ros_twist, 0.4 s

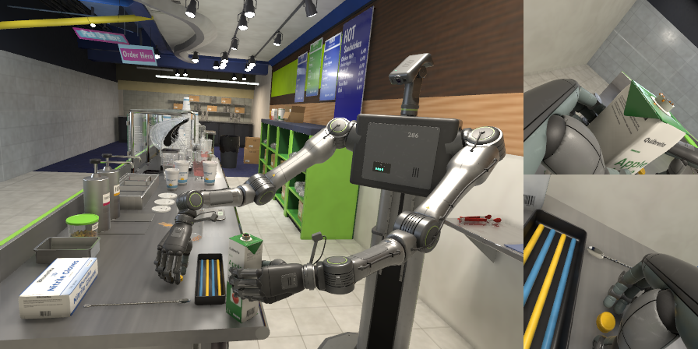R 791 -480 18, 1 0 -100, 91 42 0, 40, tips 18 27 148, 25 84 149, 5 85 149, -14 85 145, -33 87 130. L 793 -208 138, -15 -96 -25, -99 16 -1, 61, tips 18 -17 148, 25 -95 149, 5 -96 149, -15 -96 145, -33 -106 130. Camera 1430 272 559, -80 -56 -19, -58 81 6

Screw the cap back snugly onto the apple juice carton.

right_twist: {linear: {x: 0.000, y: 0.000, z: 0.000}, angular: {x: 0.00, y: 0.00, z: 0.00}}
right_gripper: {position: 0.026}
right_thumb: {thumb_x: 0.000, thumb_y: 0.017, thumb_z: 0.000}
right_index: {index_x: 0.000, index_y: -0.020, index_z: 0.000}
right_middle: {middle_x: 0.000, middle_y: -0.017, middle_z: 0.000}
right_ring: {ring_x: 0.000, ring_y: -0.017, ring_z: 0.000}
right_little: {little_x: 0.000, little_y: -0.019, little_z: 0.000}
left_twist: {linear: {x: 0.000, y: 0.000, z: 0.000}, angular: {x: 0.00, y: 0.00, z: 0.00}}
left_gripper: {position: 0.046}
left_thumb: {thumb_x: 0.000, thumb_y: 0.000, thumb_z: 0.000}
left_index: {index_x: 0.000, index_y: 0.000, index_z: 0.000}
left_middle: {middle_x: 0.000, middle_y: 0.000, middle_z: 0.000}
left_ring: {ring_x: 0.000, ring_y: 0.000, ring_z: 0.000}
left_little: {little_x: 0.000, little_y: 0.000, little_z: 0.000}
